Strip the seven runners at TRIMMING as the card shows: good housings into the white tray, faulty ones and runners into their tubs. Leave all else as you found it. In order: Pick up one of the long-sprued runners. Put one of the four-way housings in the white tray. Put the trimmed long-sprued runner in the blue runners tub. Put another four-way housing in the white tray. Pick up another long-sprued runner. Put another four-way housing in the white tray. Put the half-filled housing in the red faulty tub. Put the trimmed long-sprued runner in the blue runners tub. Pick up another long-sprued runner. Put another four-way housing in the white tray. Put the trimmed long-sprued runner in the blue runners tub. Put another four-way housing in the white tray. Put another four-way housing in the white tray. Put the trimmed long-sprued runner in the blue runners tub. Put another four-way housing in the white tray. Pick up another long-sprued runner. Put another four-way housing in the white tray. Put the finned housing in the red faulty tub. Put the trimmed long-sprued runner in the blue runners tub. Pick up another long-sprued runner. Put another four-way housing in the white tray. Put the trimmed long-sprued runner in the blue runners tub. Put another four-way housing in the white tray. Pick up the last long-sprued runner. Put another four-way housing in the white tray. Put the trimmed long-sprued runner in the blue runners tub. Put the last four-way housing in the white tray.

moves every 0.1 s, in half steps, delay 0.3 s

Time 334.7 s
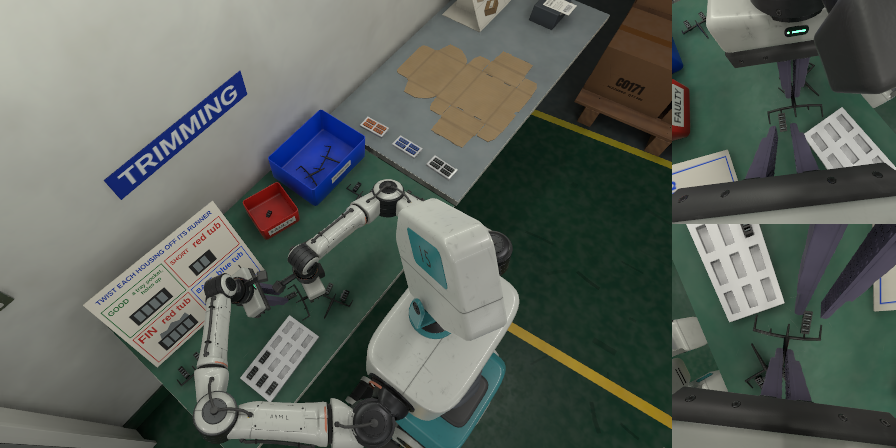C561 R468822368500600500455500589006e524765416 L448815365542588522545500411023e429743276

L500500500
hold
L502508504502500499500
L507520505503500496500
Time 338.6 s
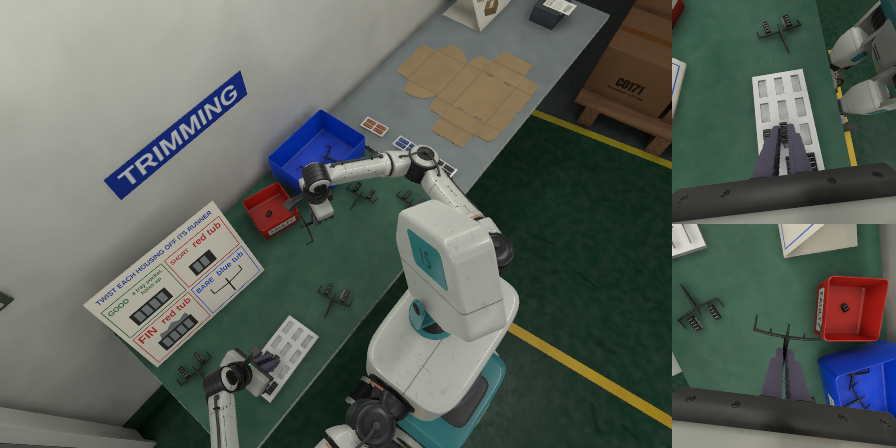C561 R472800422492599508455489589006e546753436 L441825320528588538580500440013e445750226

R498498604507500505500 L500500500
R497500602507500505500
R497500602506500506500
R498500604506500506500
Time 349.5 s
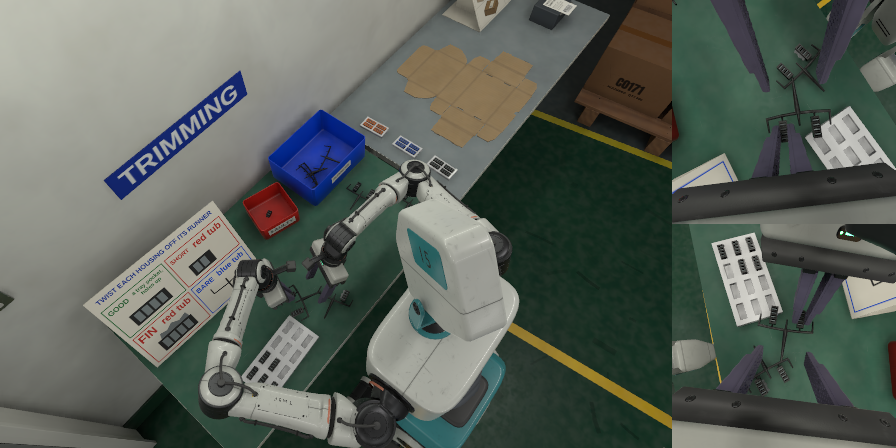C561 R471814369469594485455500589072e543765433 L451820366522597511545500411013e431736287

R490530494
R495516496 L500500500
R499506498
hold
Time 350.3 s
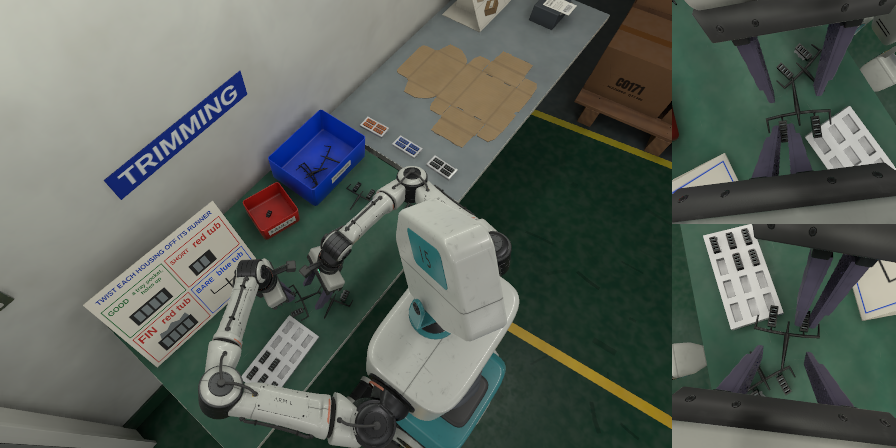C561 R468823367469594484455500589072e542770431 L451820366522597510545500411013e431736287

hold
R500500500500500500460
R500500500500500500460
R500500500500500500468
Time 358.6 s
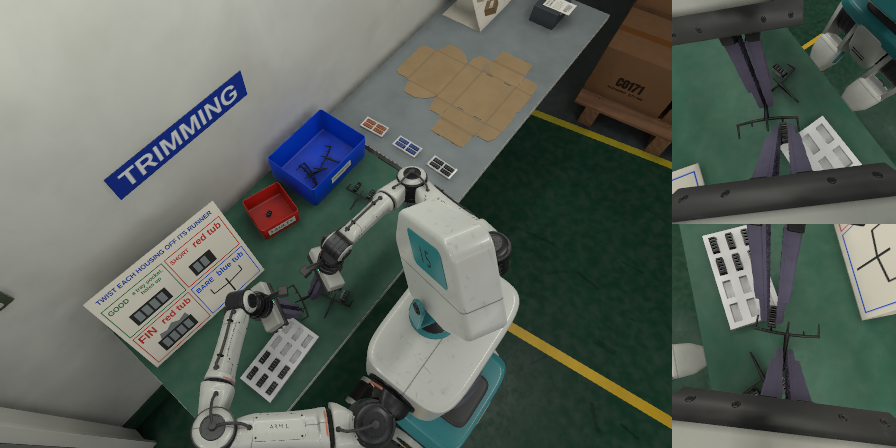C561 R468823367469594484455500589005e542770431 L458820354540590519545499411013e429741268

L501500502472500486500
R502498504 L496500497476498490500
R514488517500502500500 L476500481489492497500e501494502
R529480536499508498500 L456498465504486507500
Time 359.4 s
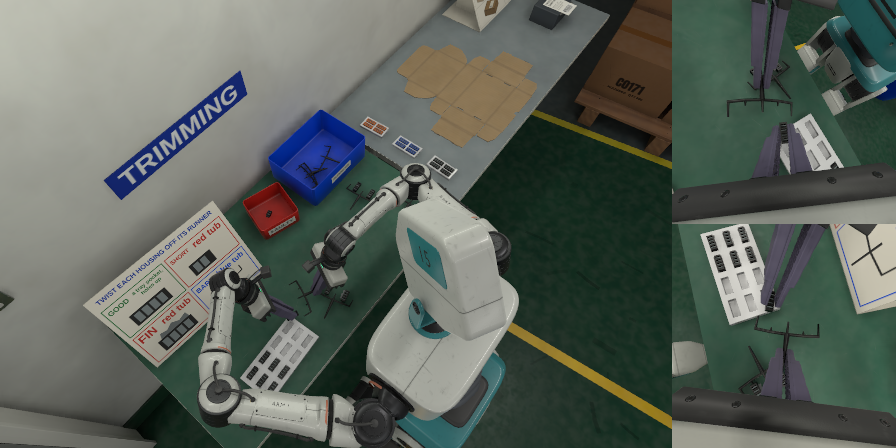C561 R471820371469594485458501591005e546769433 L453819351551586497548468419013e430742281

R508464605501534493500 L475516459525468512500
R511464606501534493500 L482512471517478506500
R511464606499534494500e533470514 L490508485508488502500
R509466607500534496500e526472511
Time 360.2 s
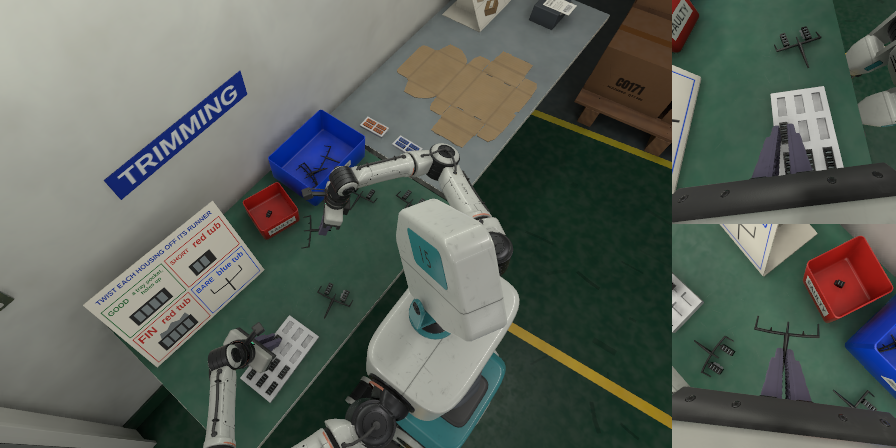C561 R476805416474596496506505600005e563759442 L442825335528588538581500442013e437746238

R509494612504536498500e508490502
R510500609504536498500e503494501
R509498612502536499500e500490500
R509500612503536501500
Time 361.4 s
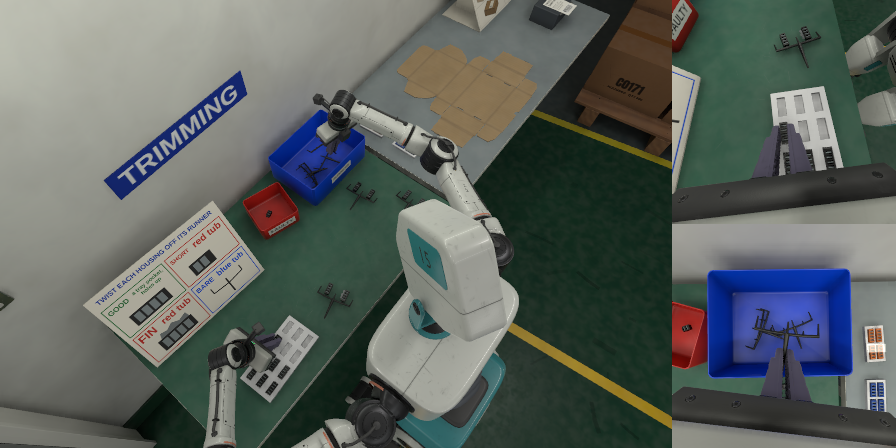C561 R483800485483597516575502566005e558751441 L442825335528588538581500441013e437746238

hold
hold
R500536500 L500510500e498492505
R500572500 L502520499499502503500e497496506
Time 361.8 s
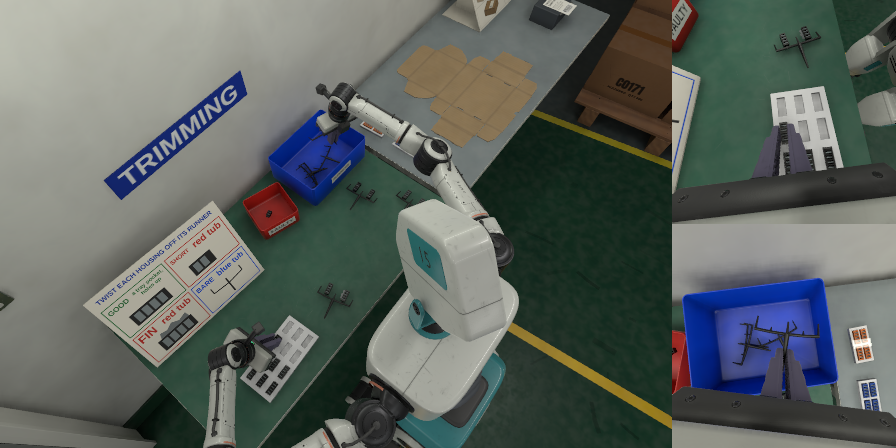C561 R484800496484597521583501556005e555750440 L442825335528588538581499441013e437747238

R502594499 L501518502
R501594497498500501500 L501514502500500500500
R501578497 L500508500
R499554498
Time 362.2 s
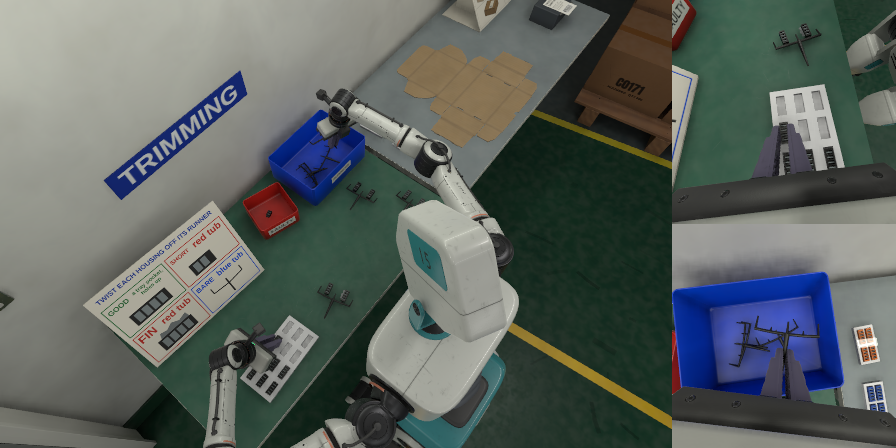C561 R484808496484597521583501556005e556754440 L442827335528588538581500441013e437746239

R499526498
hold
R500500500
hold
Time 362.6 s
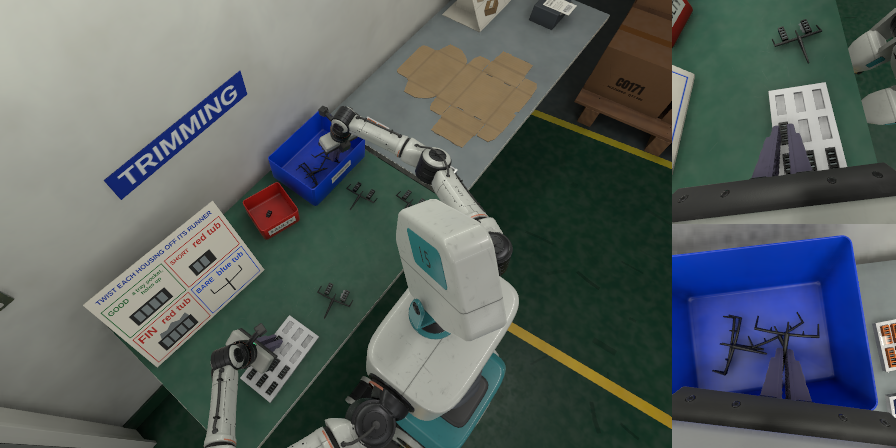C561 R484823495484597520583502556005e557762440 L442829335528588538581500441013e437746239

R500500500500500500540 L500500500500500500510
R500500500500500500540
R500500500500500500540
R500500500500500500540
R500500500500500500540
R500500500500500500526
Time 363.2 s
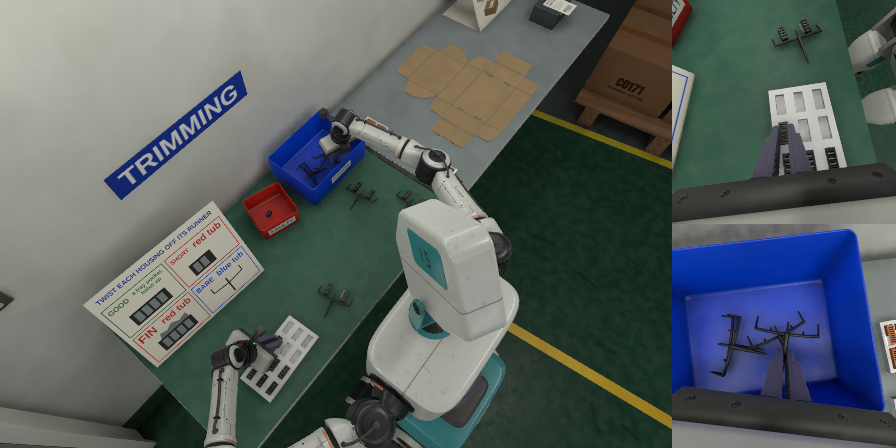C561 R484826495484597520583502556006e557762440 L442829335528588538581500441016e437746239

hold
hold
hold
hold
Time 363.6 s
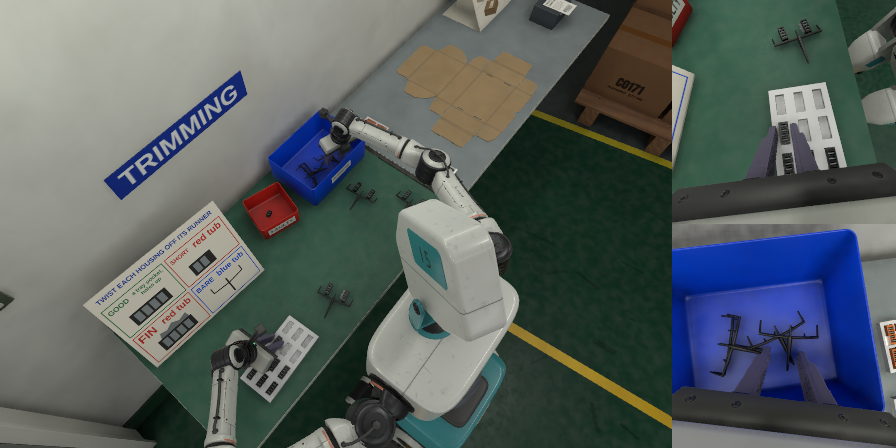C561 R484826495484597520583502556051e557762440 L442829335528588538581500441023e437746239

R500496500e501490502 L500496500
R500474500 L500474500
R500446500 L500450500
R502420499 L500442500
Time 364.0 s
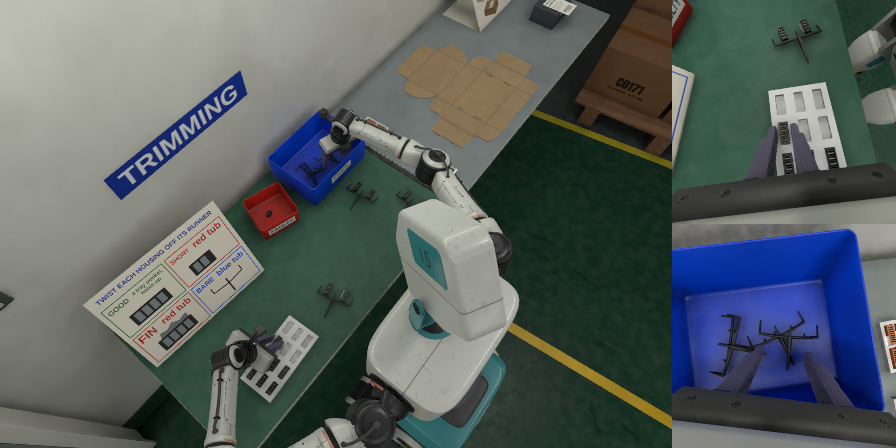C561 R484826495484597520583502556072e557762440 L442829335528588538581500441023e437746239

R501408497 L500450500
R499420478497504499500 L500472500
R497444454497510499500 L500492500
R498470430496514500500
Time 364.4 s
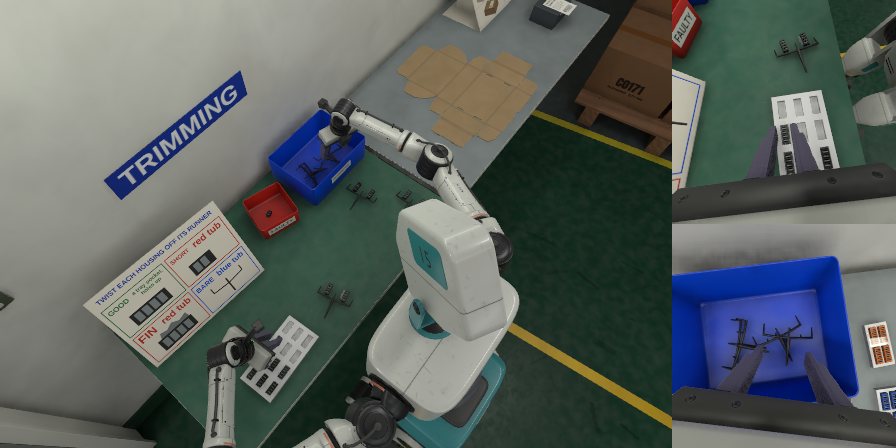C561 R484815495484597520583502556072e557757440 L442821335528588538581500441023e438745238

R498490410493518499500e527502508
R499502398491520500500e520502507
R497502395491522500500
R497502392490522499500
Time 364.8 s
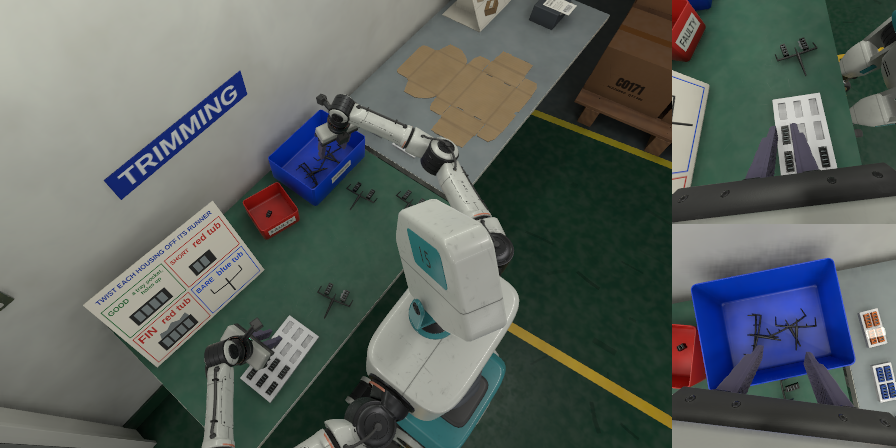C561 R483802483485597519587504549072e560753441 L442817335528588538581500441023e438744237

R496504390490520499500
R497508392490520499500 L500500500
R497512392490522499500
R496516393490522499500
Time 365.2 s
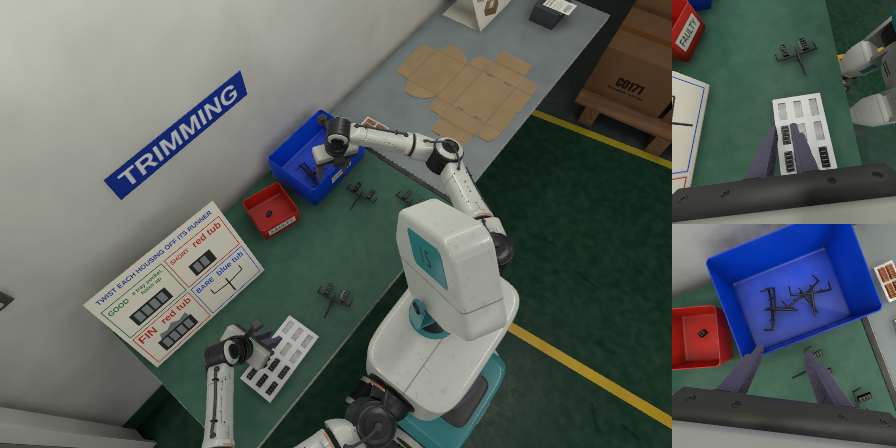C561 R483801460488598516594506534072e563754442 L442817335528588538581500441023e438744237

R497524395490520499500
R497526395493520499500e475512491
R497526395492522498500
R495524395492522498500e465502487
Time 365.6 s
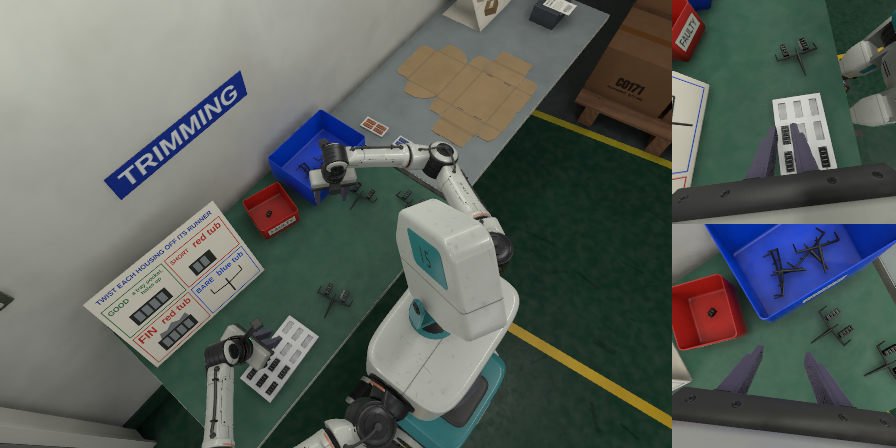C561 R482804437491599512598507518072e560757441 L442817335528588538581500441023e438744237

R498526396492520498500e464498485
R498524396493520499500e460506481
R498526396493522499500e454518475
R498526396494522497500e450518471
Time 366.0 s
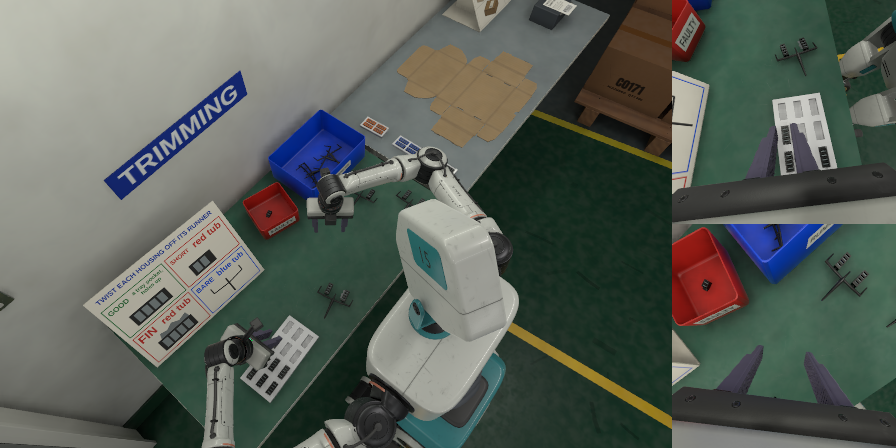C561 R481810414494599509600506501072e554759439 L442817335528588538581500441023e438744237

R496524397494520497500
R496524397494520497500
R498524396494522497500
R497524399495520498500
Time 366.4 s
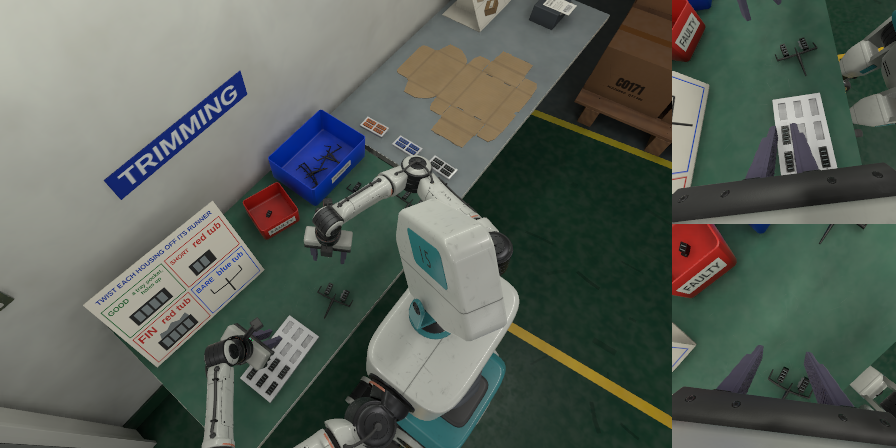C561 R481816391496600505599504485072e543761433 L442817335528588538581500441023e438744237

R498522405495518498500
R498518426495516498500
R500512450496512497500
R500506475
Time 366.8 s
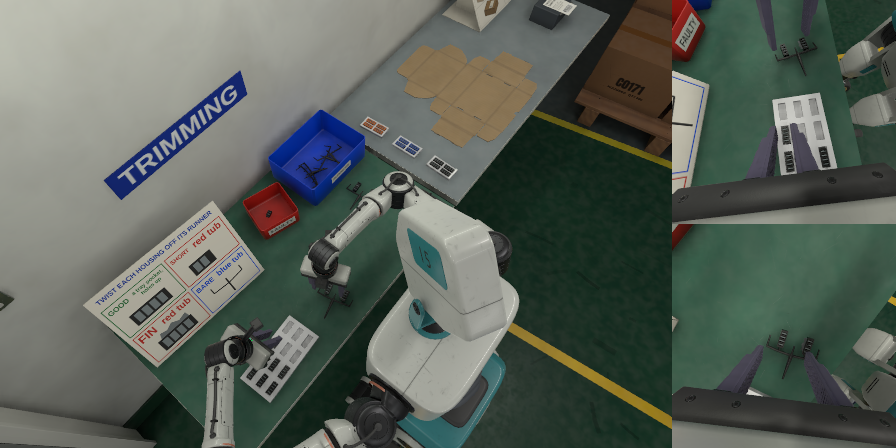C561 R480821369499600502595502470072e531766424 L442817335528588538581500441023e438744237

R500502491498500501500
hold
hold
R498522501
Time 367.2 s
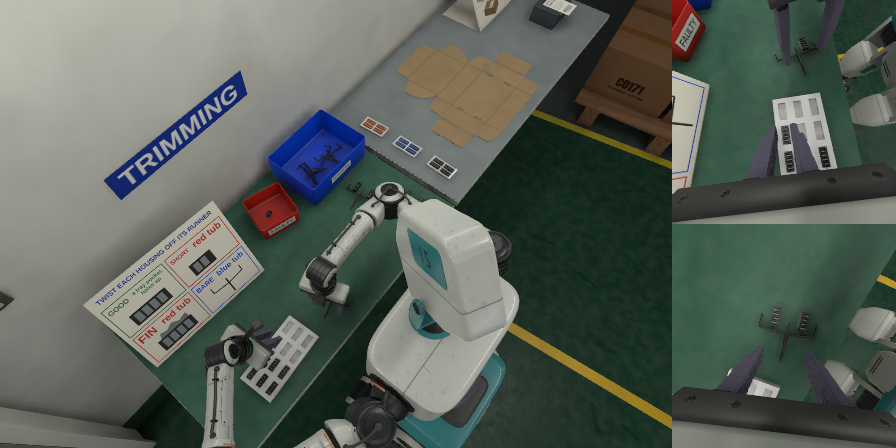C561 R480823359501600500593499463072e526769417 L442817335528588538581500441023e438744237

R497544499
R497546499
R498532501
R500516500
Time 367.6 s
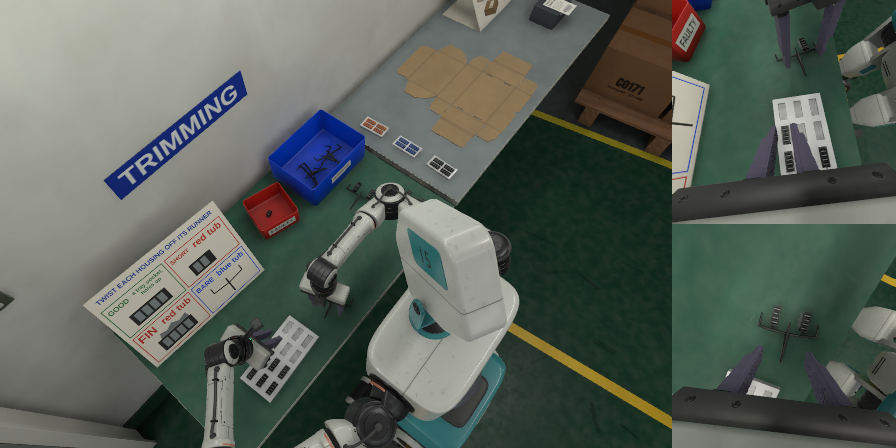C561 R480827359500600500593500463072e526770417 L442817335528588538581500441023e438744237

R500506500
hold
hold
R500498500500500500460
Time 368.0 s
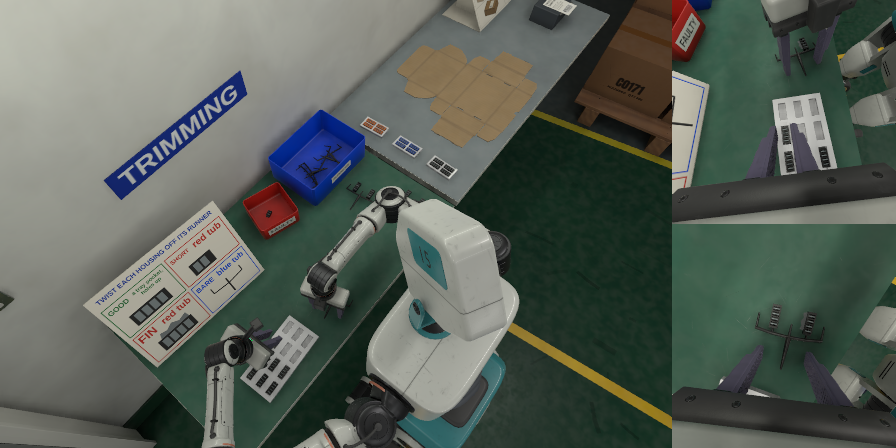C561 R480832359500600500593500463072e527774417 L442817335528588538581500441023e438744237

R500498500500500500460
R500500500500500500460
R500500500500500500460
R500500500500500500462
hold
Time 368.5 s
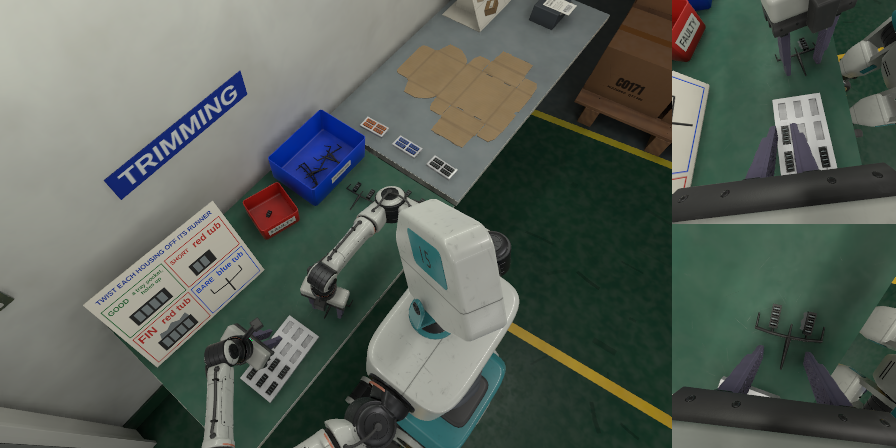C561 R480832359500600500593500463059e527774417 L442817335528588538581500441023e438744237

hold
hold
R500496500
R500478500501496502500e497484504
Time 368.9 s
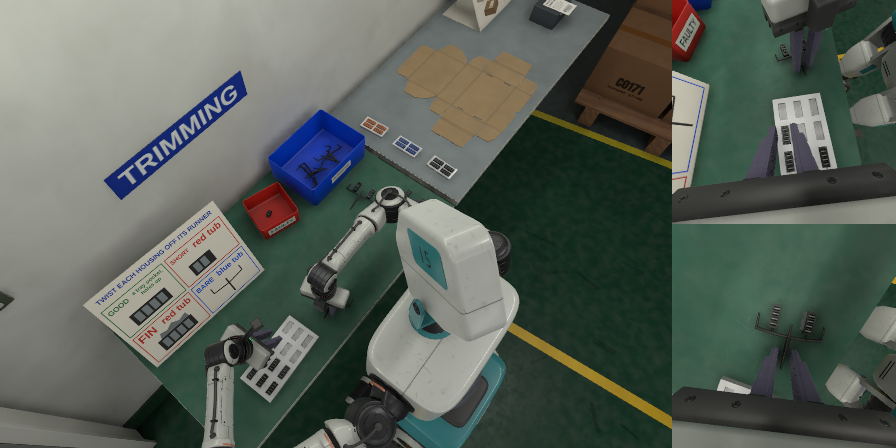C561 R480832359500600500593500463021e527774417 L442817335528588538581500441023e438744237

R498460501501488502500e493470504
R496462505500474500500
R492476507499460498500
R492488507499452498500
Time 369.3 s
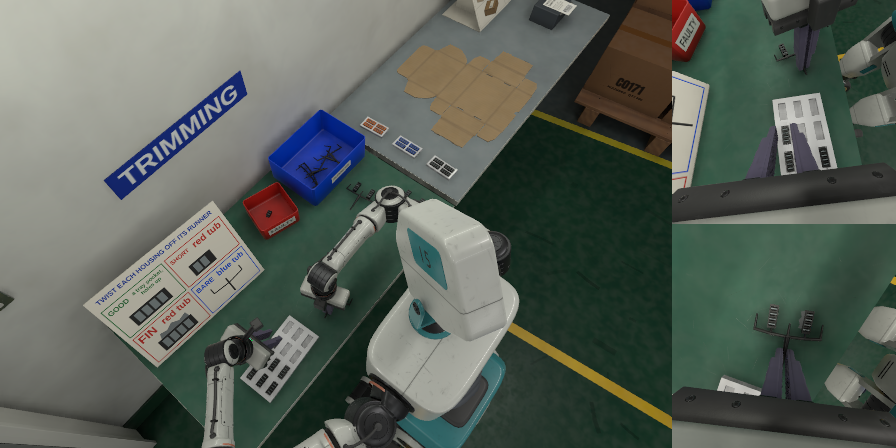C561 R480830359500600500593500464006e527773417 L442817335528588538581500441023e438744237

R492494507500450500500
R491496505501452502500
R492496507500450500500
R490496508500444500500
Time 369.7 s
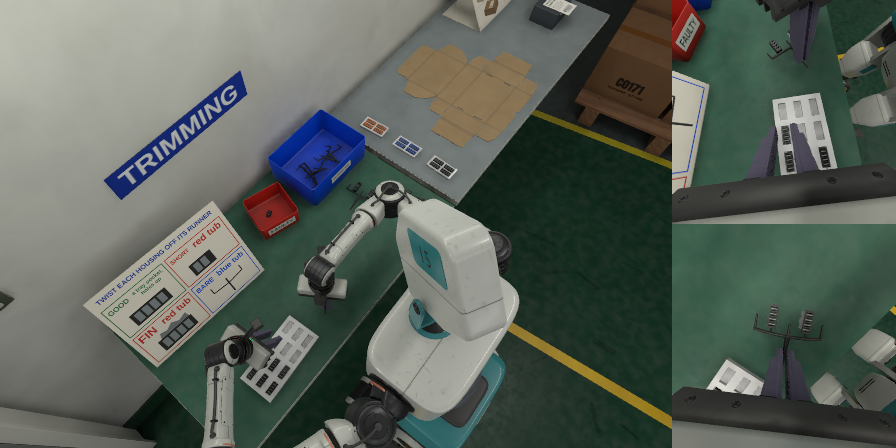C561 R478824360500600499600500491006e526768417 L442817335528588538581500441023e438744237

R489498509500438500500
R489498509503430501500
R487496509501426502500
R487496509500426500500e500482504
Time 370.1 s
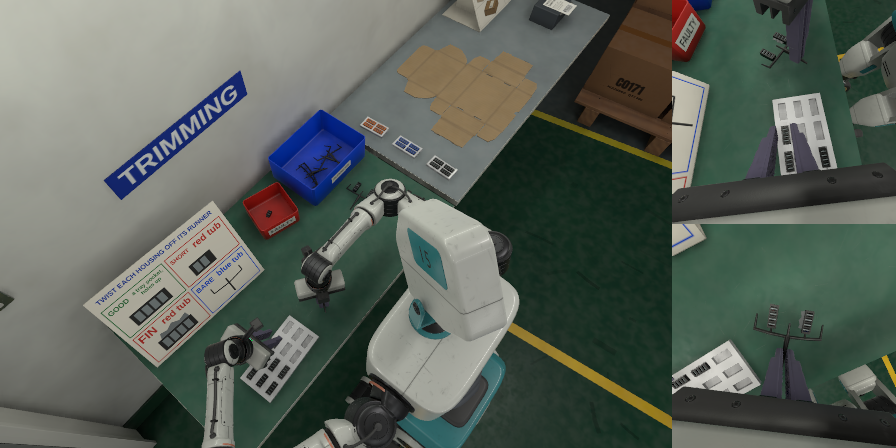C561 R476824361500600499595500531006e526766418 L442817335528588538581500441023e438744237

R487496509500424500500 L501500502500502500500
R487496509500424500500 L508498514498512501500
R489498509500424500500 L514494529498524501500
R488498511501424502500 L520490541498536501500
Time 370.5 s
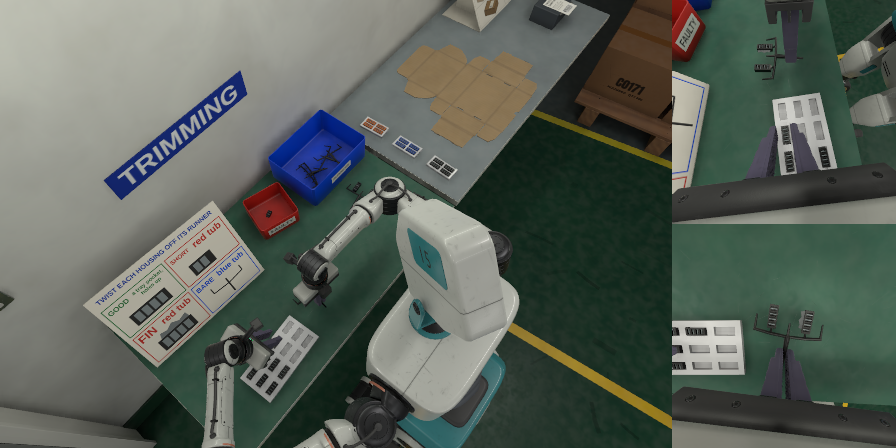C561 R474823364500600500565500576006e525764418 L442817335528588538581500441023e438744237

R487496509501426502500 L527490549500544500500
R487496509502428499500 L534490557502546499500e476484589
R489498509502430499500 L540494556502542499500
R492498507500444500500 L541500541502526499500
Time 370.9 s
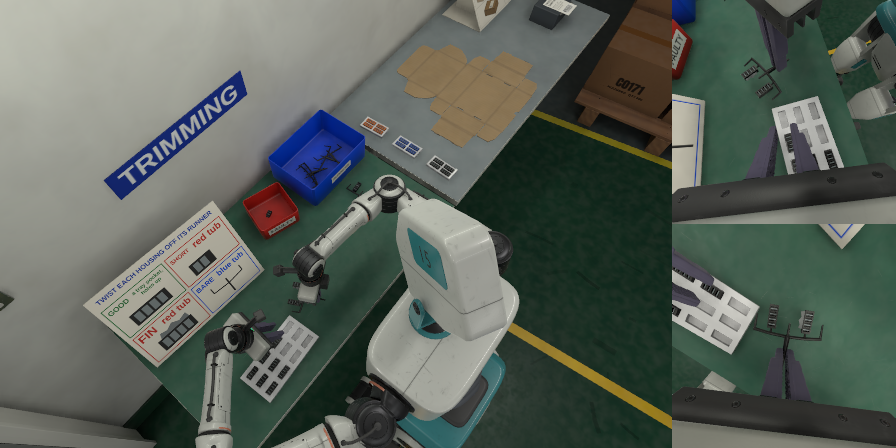C561 R471822366500600500513500599006e525762418 L445816341533589531569500428023e434742246

R494498506501462502500 L538504527502510499500
R496498502501480502500 L523504512
hold
hold
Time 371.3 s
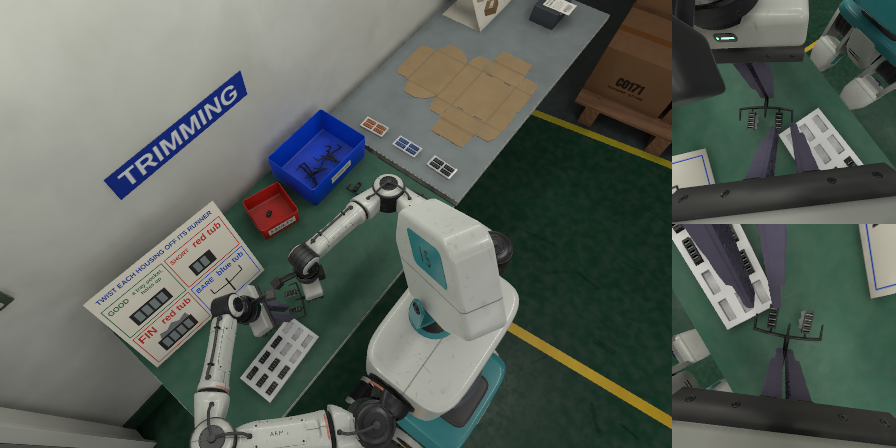C561 R469822367500600500467500595006e524760417 L452814351541589522547500411023e430740264

hold
L502512504500502500500
L507524508
L508524507500502500500
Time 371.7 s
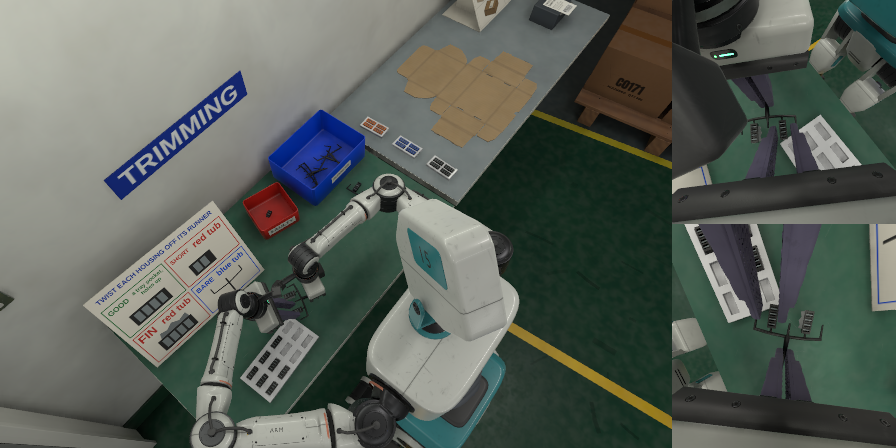C561 R468821368499600500455499589006e524760418 L456815354542588521545500411023e430740266

L507518505501502502500
R500500500 L504510503
hold
hold
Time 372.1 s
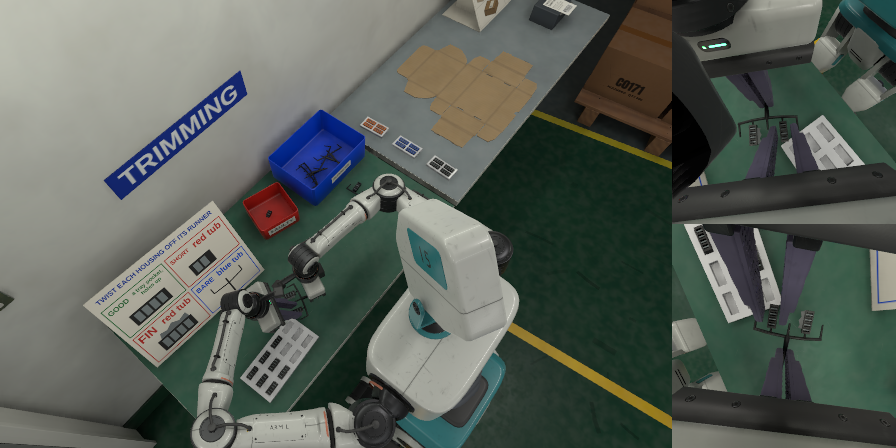C561 R468822368499600500456499590006e524760418 L457819355542588521544500410023e429742268

hold
L500500500500500500477
hold
hold
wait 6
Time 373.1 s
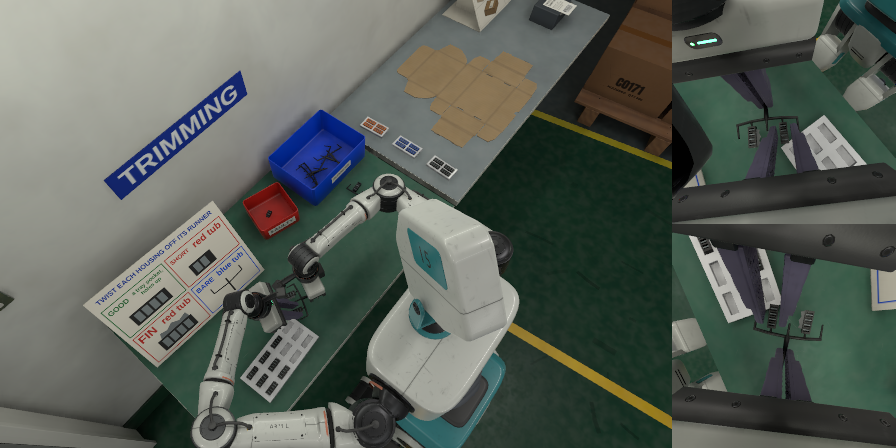C561 R468822368499600500456499590006e524760418 L458820355542588521543501410023e429742268

hold
L500500500494500497500
L498500501482500492500
L498500501473500488500
L501500502469500485500e502500570
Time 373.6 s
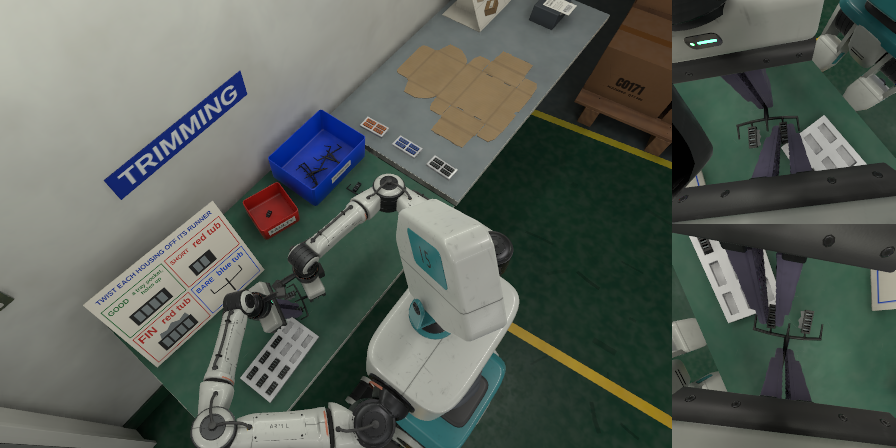C561 R468822368499600500456499590006e524760418 L458820355542588521543501410013e429742268

L501500502471500484500
L499502498473500488500
L488502491480498493500
L471496477493494499500
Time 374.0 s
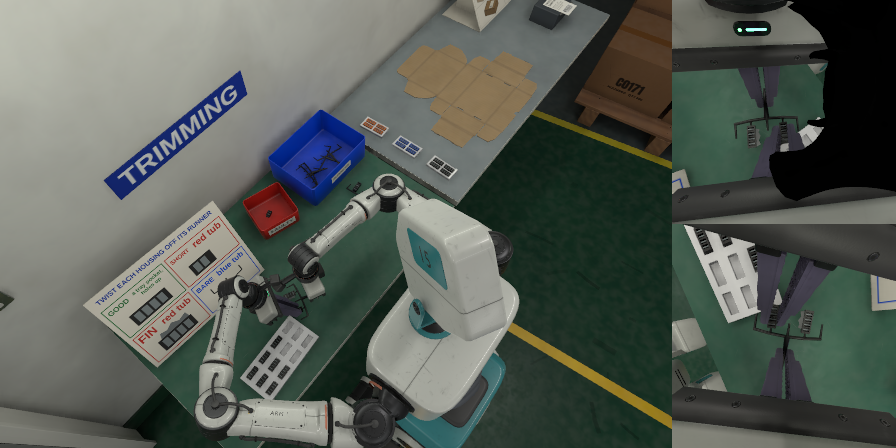C561 R468822368500600501456499590006e524760417 L458820355550587505542481411013e429742280

L466496464505486509500
L477506454511478517500e495480404
L488514445517470518500e503480382
L490516441520466519500e514492364
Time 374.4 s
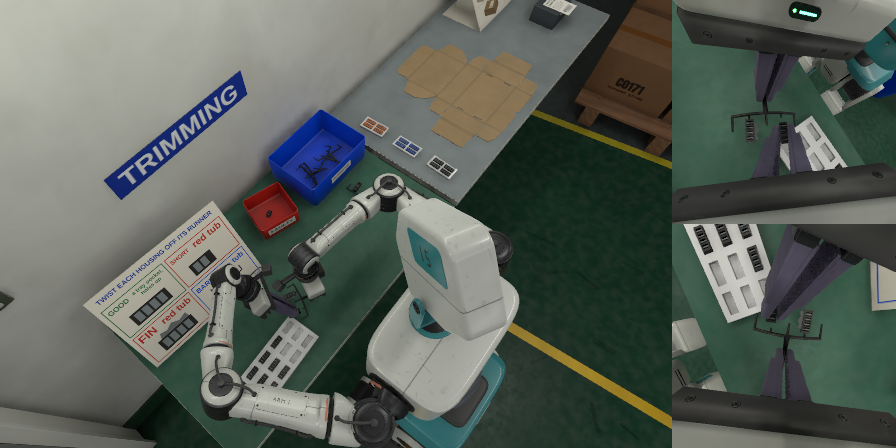C561 R468822368499600500456499590006e524760418 L455820353555583494542466416013e430743286

L492516440520464516500
L493516442521464513500
L496514452519470510500
L497510465515480506500
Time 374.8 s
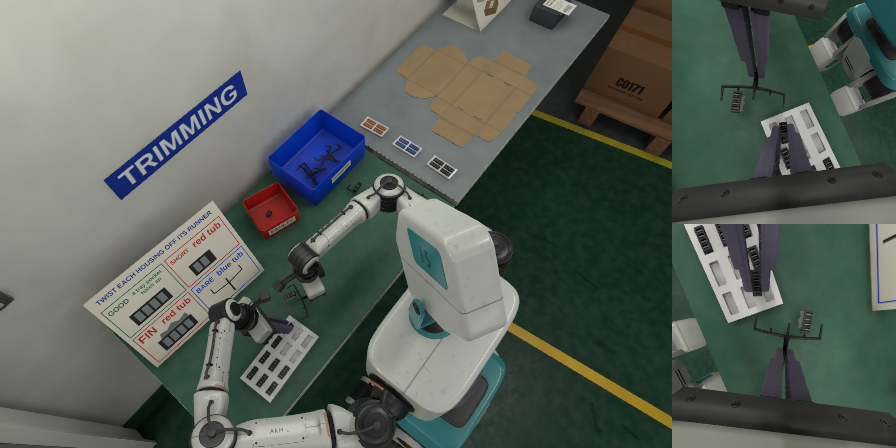C561 R468822368499600500456500590006e524760418 L451822341542590515563483424013e431740260

L497506479509488504500
hold
hold
hold
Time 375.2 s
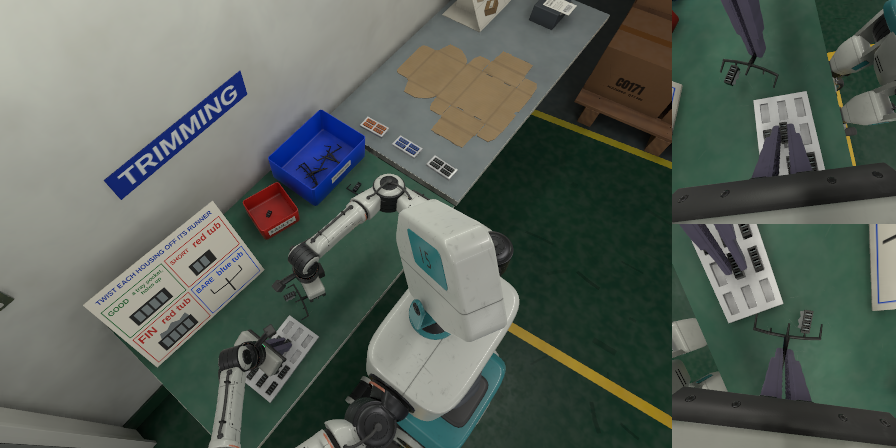C561 R468821368499600500456499590006e524760418 L449825331529589536579499439013e439745235

L500510500
L499520498499500498500
L499520498
L498514501
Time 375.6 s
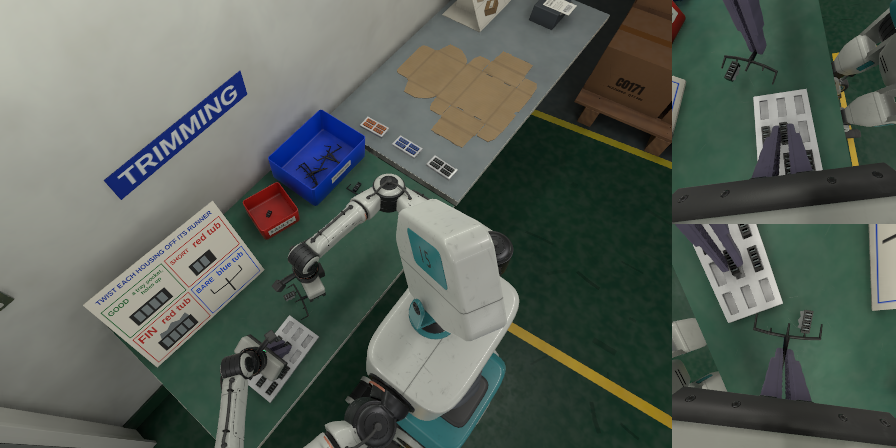C561 R468822368499600500456499590006e524760418 L449825330527588538581500441013e441746232

L501508502
hold
hold
hold
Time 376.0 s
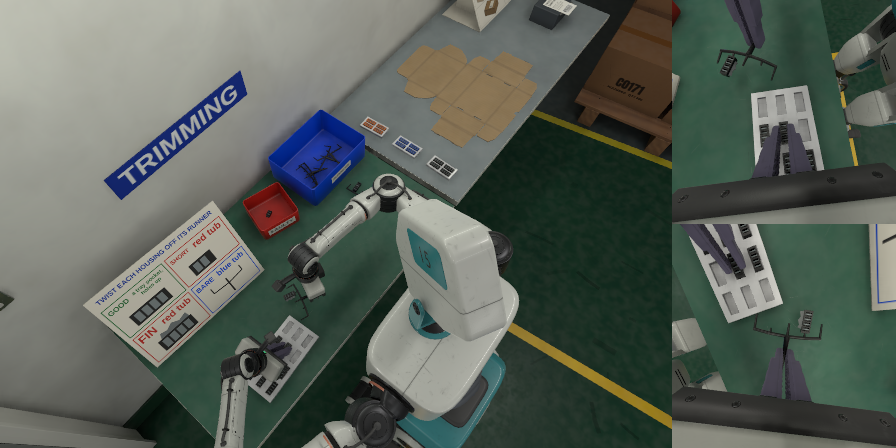C561 R468822368499600501456499590006e524760418 L449829330528588538581499441013e440747233

L500500500500500500514
hold
hold
hold
L499488503500502500500
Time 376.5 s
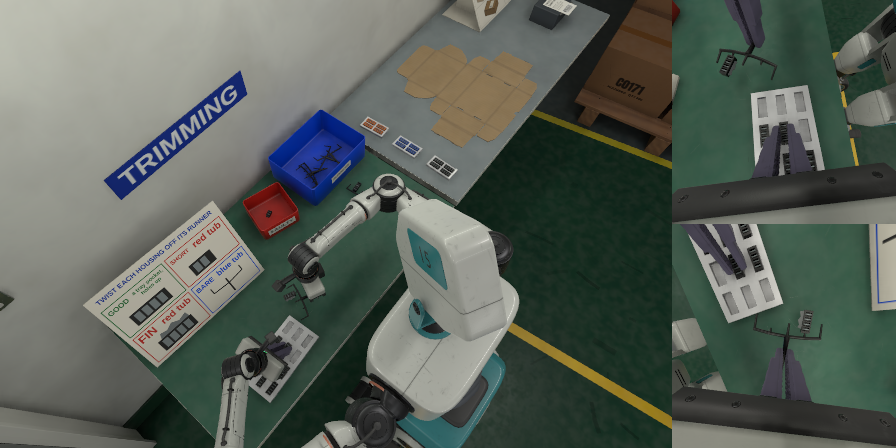C561 R468822368499600500456499590006e524760418 L449829330528588538581500441013e440747234

L498468508500504500500
L495460523498510501500
L491468542498518501500
L487476560498526501500e465472581
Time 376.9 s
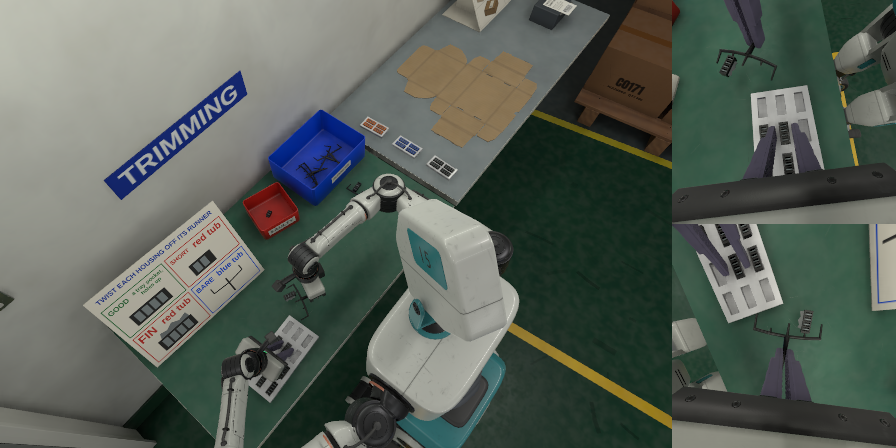C561 R468822368499600500456499590006e524760418 L449828330528588538581500441027e440747234

L485478572498532501500e465470597
L483476578501534502500
L484478579502534499500
L490478577502532499500
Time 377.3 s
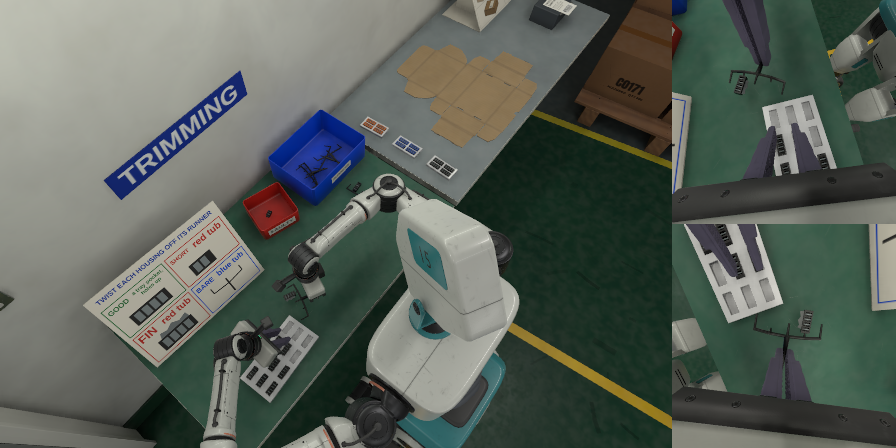C561 R468821368499600501456499590006e524760418 L447821339532589533572499431027e435742244

L497482573502530499500
L510490559502522499500
L527500540503510501500
L529504523503502501500
